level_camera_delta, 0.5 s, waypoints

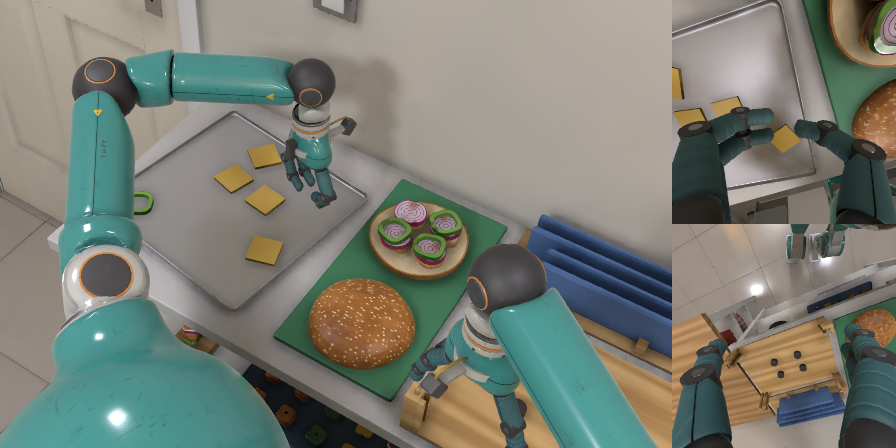R 185 886 522, 0 100 0, -63 0 78, 126, tips 0 -75 146, 12 74 147, -12 74 147. L -1 1072 1036, 1 100 0, 52 -1 -85, 20, tips 0 19 129, 12 -18 131, -12 -18 131. Base. Camera 1168, 3 74 67, 100 -4 0

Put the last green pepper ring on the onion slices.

R500500500500500500500 L308500544500534501500t500500501i500500500m500500500
